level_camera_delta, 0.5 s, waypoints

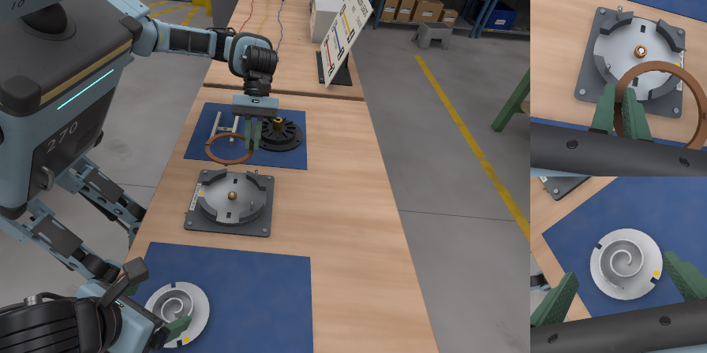R -144 520 226, 30 79 54, 87 0 -49, 100. L -3 508 633, -5 75 -66, -100 0 7, 11. Camera 606, 4 70 72, 100 -6 0

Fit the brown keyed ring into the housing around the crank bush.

R500500500 L517497391499499501489
